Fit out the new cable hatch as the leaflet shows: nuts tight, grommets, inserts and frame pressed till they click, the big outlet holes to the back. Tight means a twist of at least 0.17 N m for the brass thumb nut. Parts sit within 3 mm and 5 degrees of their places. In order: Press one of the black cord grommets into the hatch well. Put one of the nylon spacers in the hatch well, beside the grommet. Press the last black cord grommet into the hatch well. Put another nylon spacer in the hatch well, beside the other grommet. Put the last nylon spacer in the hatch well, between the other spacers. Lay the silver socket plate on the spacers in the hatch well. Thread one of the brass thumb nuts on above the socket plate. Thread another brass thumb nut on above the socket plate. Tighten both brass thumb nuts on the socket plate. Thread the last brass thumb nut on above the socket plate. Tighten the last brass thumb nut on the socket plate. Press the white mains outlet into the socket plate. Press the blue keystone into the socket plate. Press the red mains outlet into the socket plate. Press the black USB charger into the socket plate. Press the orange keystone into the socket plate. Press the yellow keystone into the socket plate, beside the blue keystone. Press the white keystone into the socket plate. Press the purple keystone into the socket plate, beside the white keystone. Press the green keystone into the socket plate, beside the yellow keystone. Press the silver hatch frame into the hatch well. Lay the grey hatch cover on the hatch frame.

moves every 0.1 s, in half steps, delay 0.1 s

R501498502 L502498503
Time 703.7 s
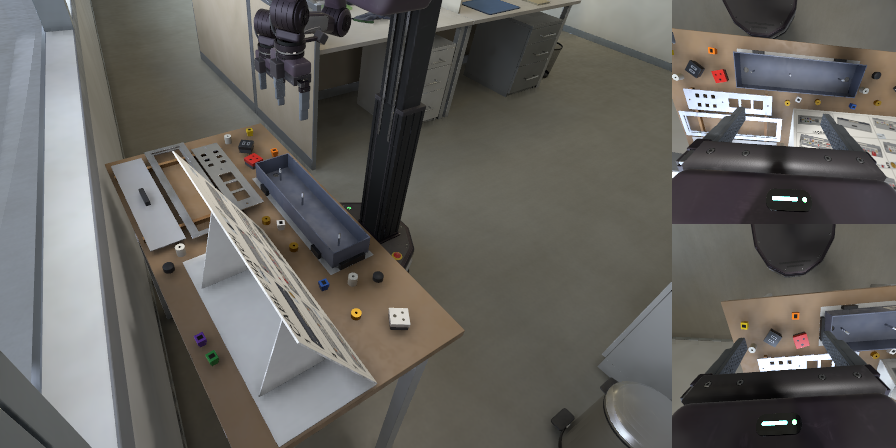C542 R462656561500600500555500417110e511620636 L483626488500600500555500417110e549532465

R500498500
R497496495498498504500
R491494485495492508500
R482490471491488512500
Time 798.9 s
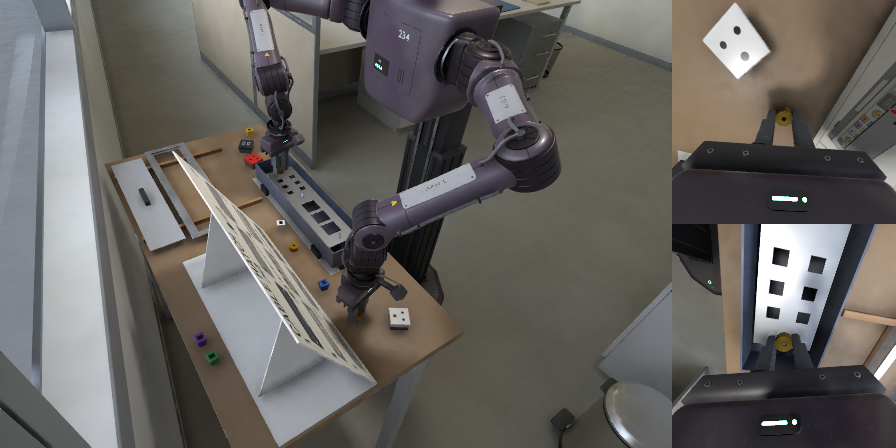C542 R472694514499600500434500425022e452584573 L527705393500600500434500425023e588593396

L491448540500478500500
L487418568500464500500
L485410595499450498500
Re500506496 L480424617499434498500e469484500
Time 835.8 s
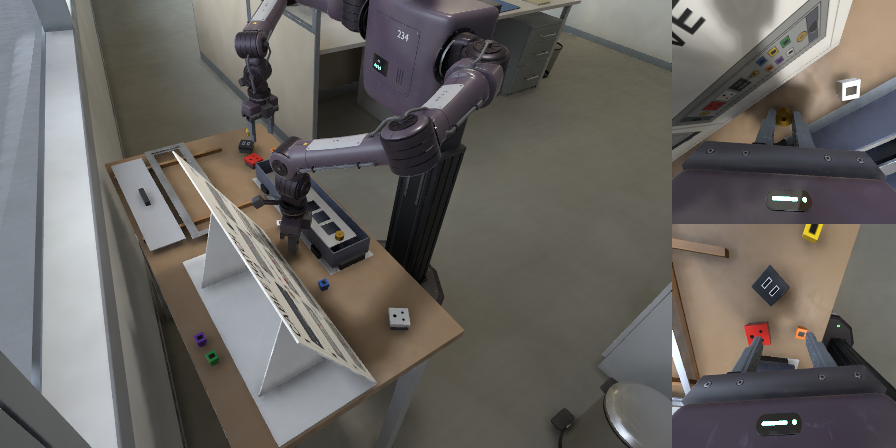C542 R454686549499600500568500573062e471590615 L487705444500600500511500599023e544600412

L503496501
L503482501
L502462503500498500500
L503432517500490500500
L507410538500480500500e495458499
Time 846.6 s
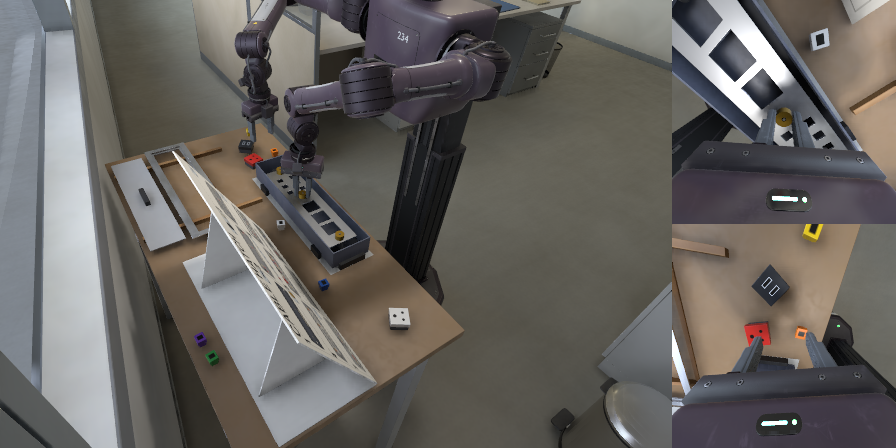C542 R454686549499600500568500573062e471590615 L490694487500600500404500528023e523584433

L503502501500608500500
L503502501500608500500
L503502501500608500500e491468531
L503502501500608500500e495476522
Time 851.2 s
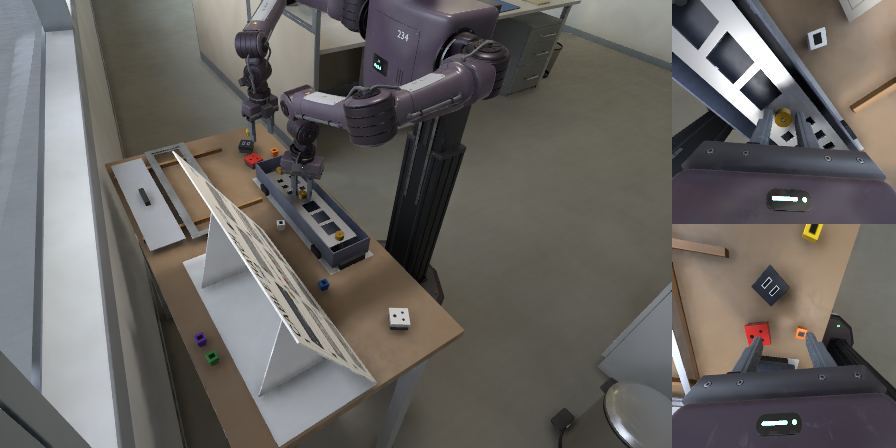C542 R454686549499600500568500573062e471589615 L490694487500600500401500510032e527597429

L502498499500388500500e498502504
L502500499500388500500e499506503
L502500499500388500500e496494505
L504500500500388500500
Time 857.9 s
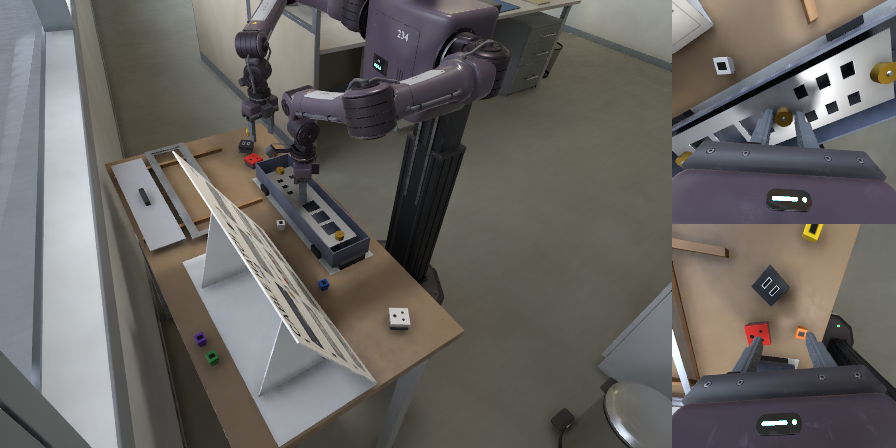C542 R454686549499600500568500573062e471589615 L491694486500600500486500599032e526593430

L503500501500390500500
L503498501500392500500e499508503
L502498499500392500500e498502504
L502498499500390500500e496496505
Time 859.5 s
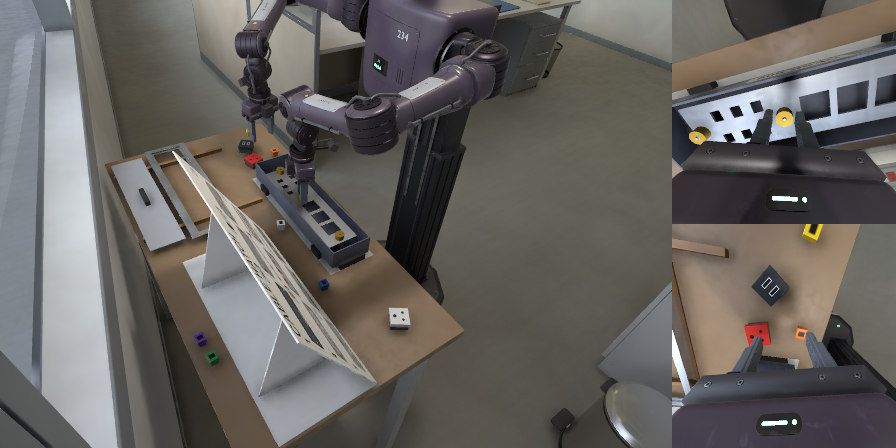C542 R454686549499600500568500573062e471589615 L490694487500600500533500405032e528601428

hold
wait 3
L503498501500500500486
hold
hold
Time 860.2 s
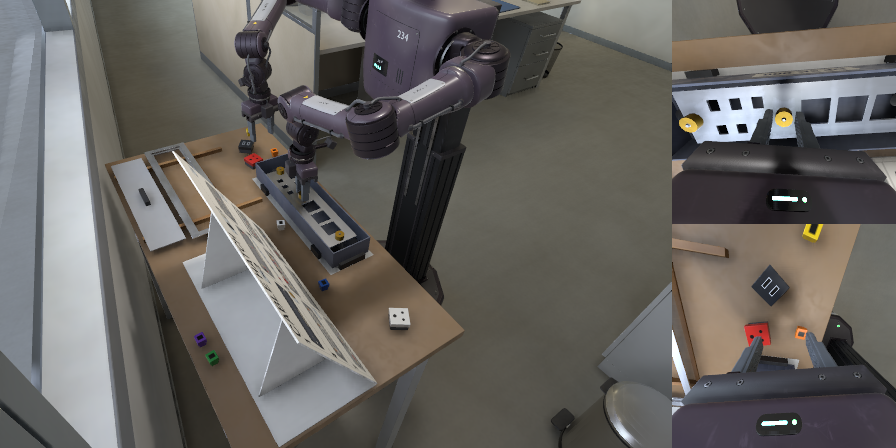C542 R454686549499600500568500573062e471589615 L490695487501600500541500409032e528603428

hold
hold
hold
L503500501501526502493e495486503
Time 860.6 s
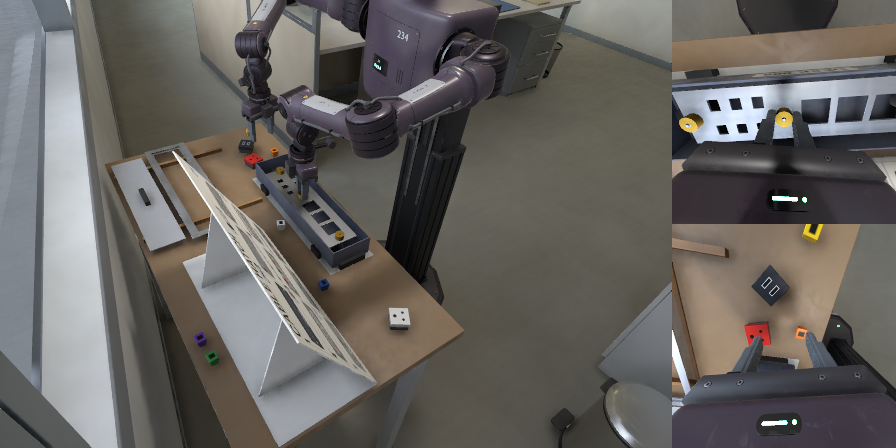C542 R454686549499600500568500573062e471589615 L490694487501600500541500409024e528603428

L503500501501572502504
L503502501500602500500
L503502501500610500500
L503502501500612500500e491468508
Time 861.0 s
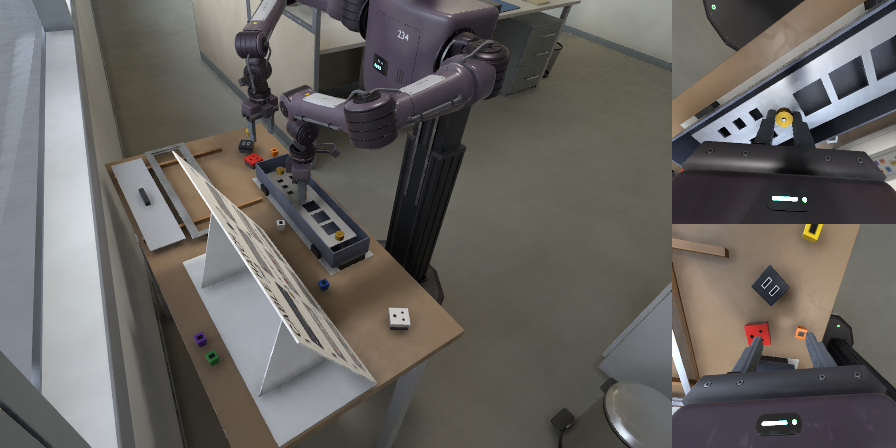C542 R454686549499600500568500573062e471589615 L490695487500600500485500401024e527599429

L502502499500614500500
L502502499500614500500e489464513
L502502499500612500500
L502502499500612500500e489462513
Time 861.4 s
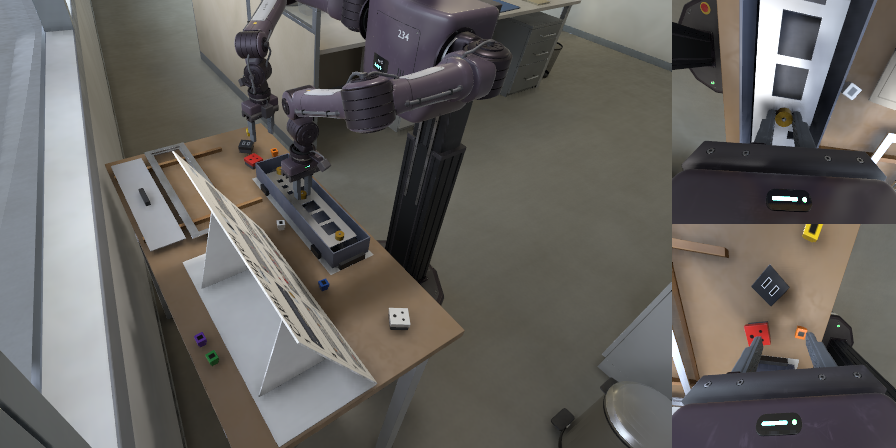C542 R454686549499600500568500573062e471589615 L490695487500600500410500456024e524589432

L502502499500612500500
L502502499500612500500
L502502499501612502500e492464521
L502502499501614502500
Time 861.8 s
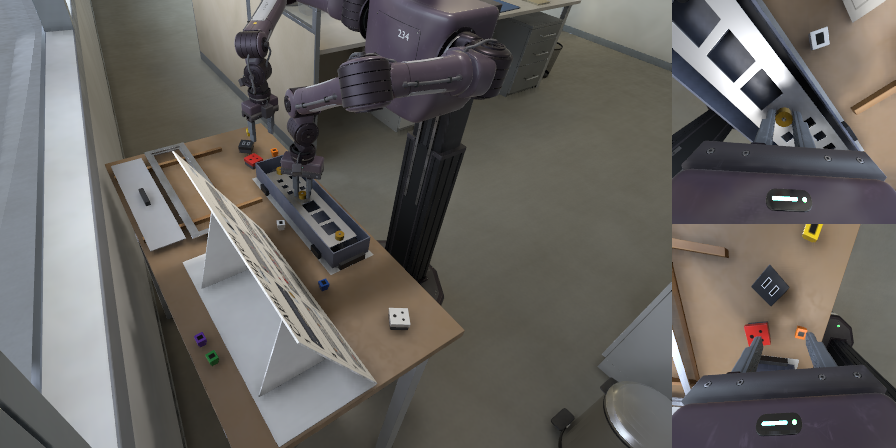C542 R454686549499600500568500573062e471589615 L490695487500600500404500530024e523583435

L502502499500614500500
L502502499500612500500e490466534
L502502499500612500500e494474525
L502502499501612502500e498494508
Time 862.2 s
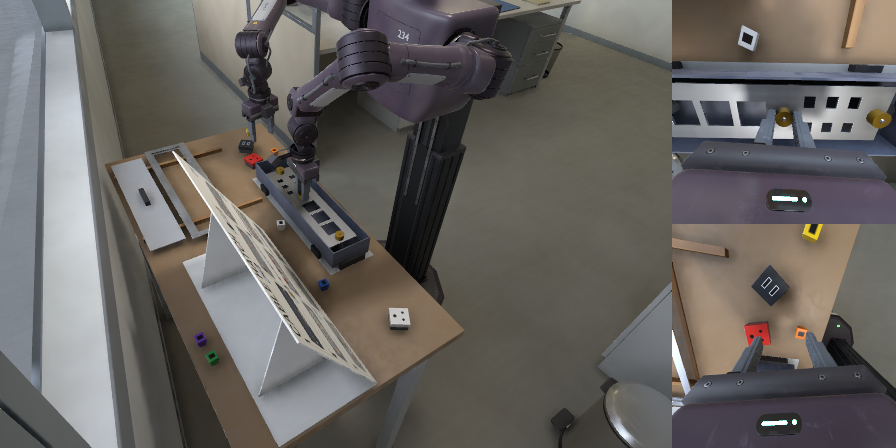C542 R454686549499600500568500573062e471589615 L491695487501600500460500592024e521575440

L502502499501612502500e498504504
L502502499501612502500e498504501
L502502499500612500500e499508498
L502502499500614500500e498504504
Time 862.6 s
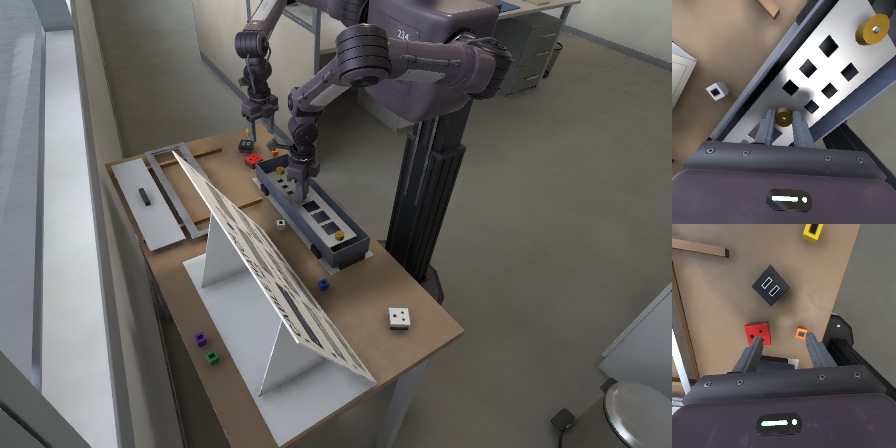C542 R454686549499600500568500573062e471589615 L491695487500600500544500590024e521573442

L502502499500614500500e498502504
L503502501500612500500e499506498
L503502501500612500500e499508498
L503502501500612500500e499498503
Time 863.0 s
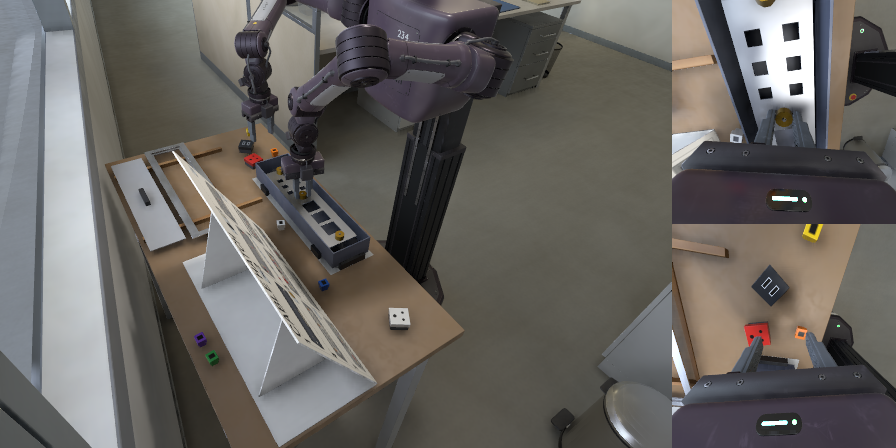C542 R454686549499600500568500573062e471589615 L490695486500600499597500525024e521573442

L503502501500612500500e499498503
L502500499500588500500
L503500501500542500504
hold
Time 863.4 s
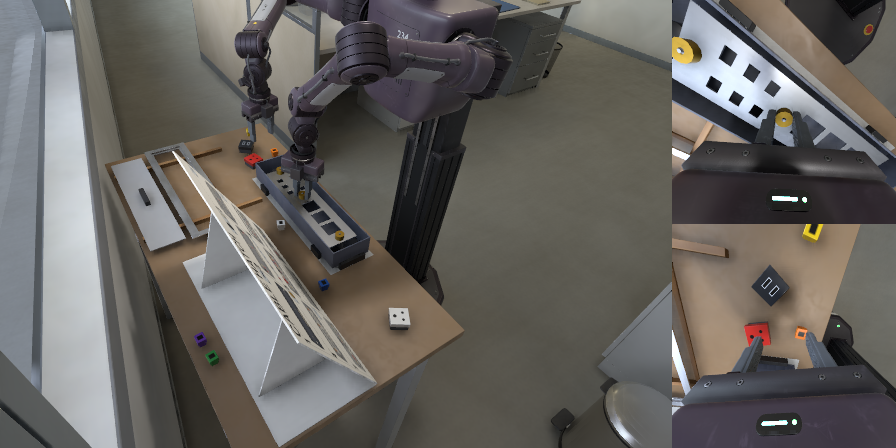C542 R454686549499600500568500573062e471589615 L490695486500600500590500457023e521572442

hold
hold
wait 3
L503500501502530499500
L503500501502554499500
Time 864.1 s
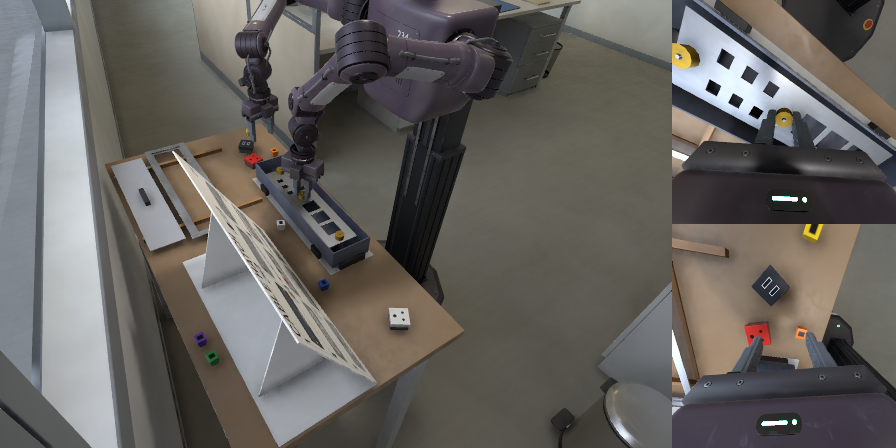C542 R454686549499600500568500573062e471589615 L490695487500600500588500453023e521572443

L502500499500540500504
hold
L502498499501504502500
hold
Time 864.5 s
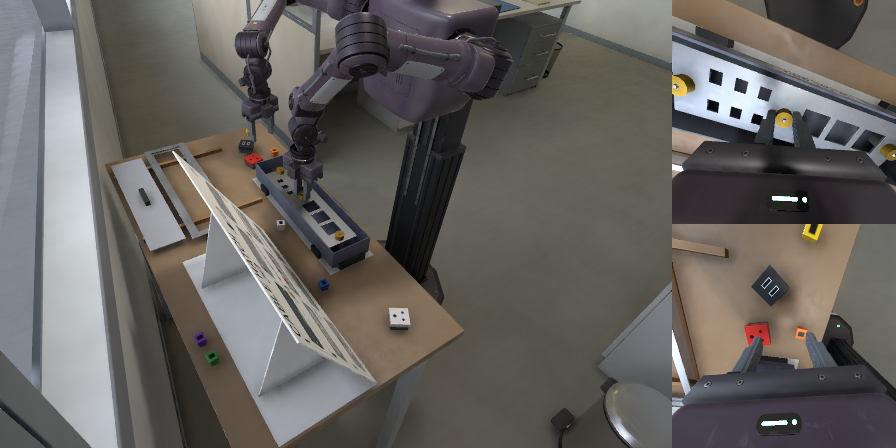C542 R454686549499600500568500573062e471589615 L491695487500600500575500434024e520570445

hold
hold
hold
L502498499500500500538
hold
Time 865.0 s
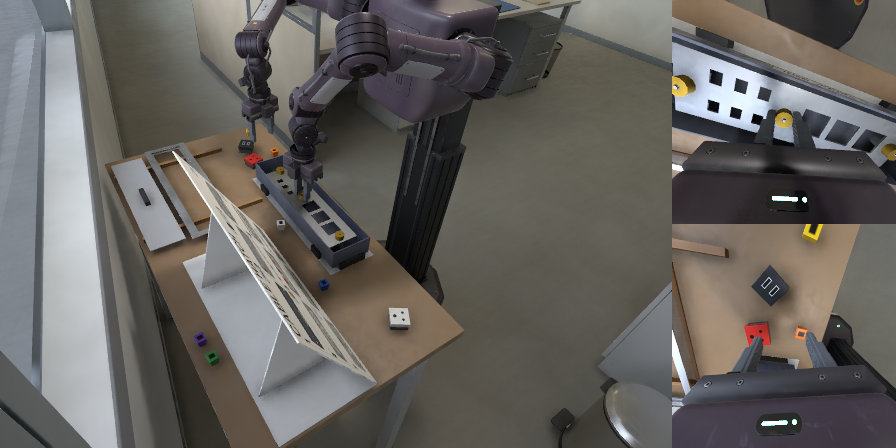C542 R454686549499600500568500573062e471589615 L490695487500600500575500433031e520570445

hold
hold
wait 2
L503494498
L503482498500498500500
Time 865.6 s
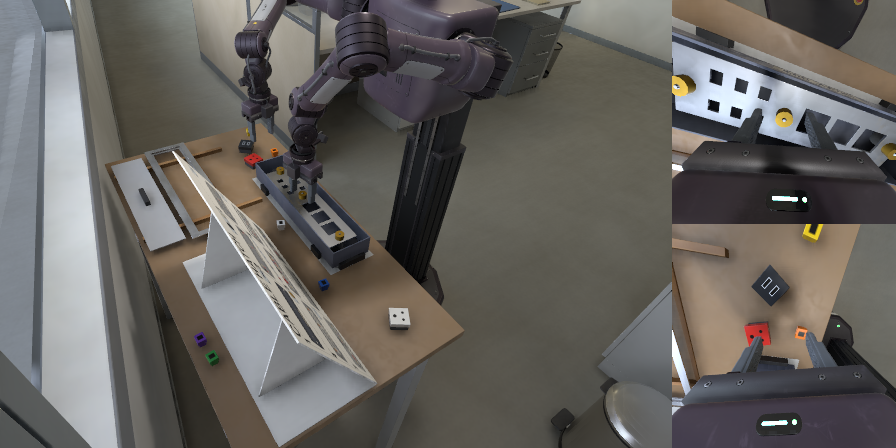C542 R454686549499600500568500573062e471589615 L490695487500600500575500433062e520570445

L508470493500492500500
L516462484500480500500
L523466468500464500500
L530482454500448500500
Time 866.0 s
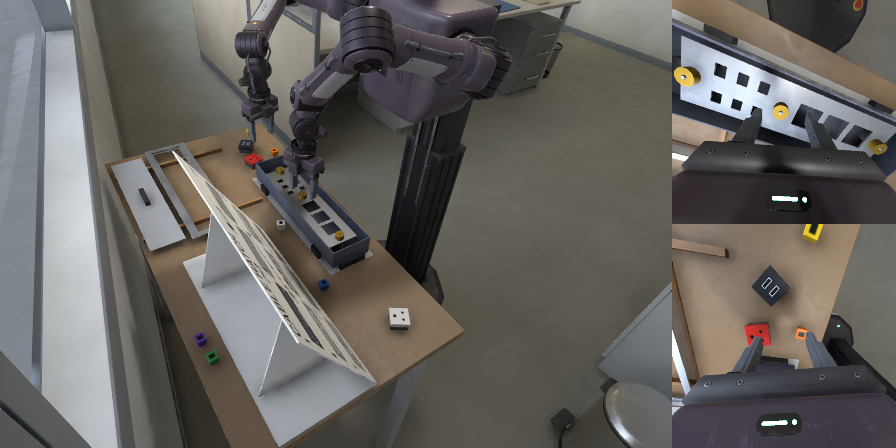C542 R454686549499600500568500573062e471589615 L492688484500600500582500442062e525565439

L538494442500436500500
L545500431500424500500
L547500427500418500500
L549500426500416500500
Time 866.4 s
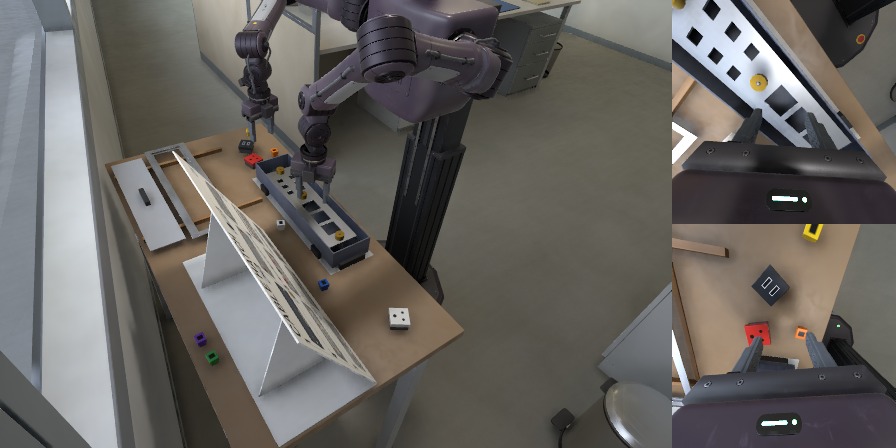C542 R454686549499600500568500573062e471589615 L499687472500600500599500483062e531566428

L549498426500414500500e573536416
L551498425500414500500e585554416
L548500424500416500500e593556425
L548500424498416501500e593544442
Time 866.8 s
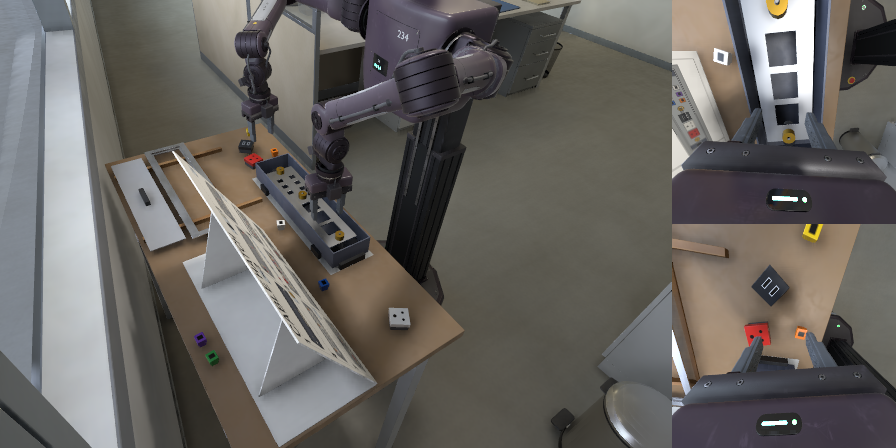C542 R454686549499600500568500573062e471589615 L510687456500600501588500547062e548573410

L549500426497416499500
L549500426500416500500e590522467
L549500426500416500500e599530471
L548500424500416500500
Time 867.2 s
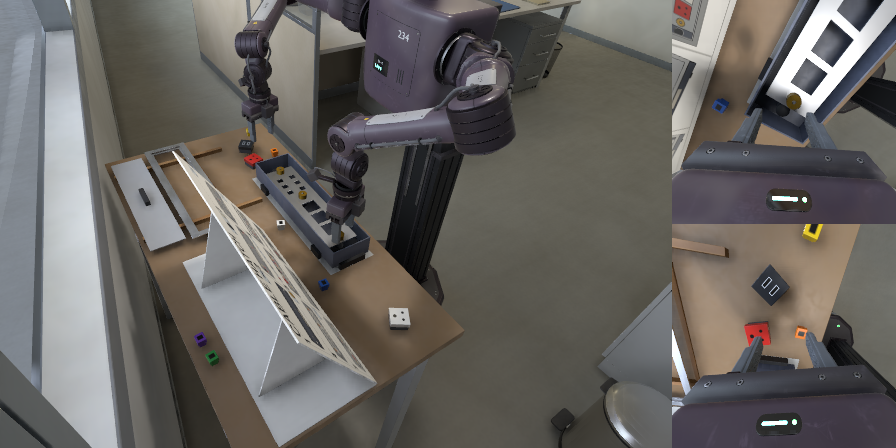C542 R454686549499600500568500573062e471589615 L520687439500600500542500591062e569580399

L548500424500416500500
L546498425500416500500
L549498426499416498500
L547498427499416498500
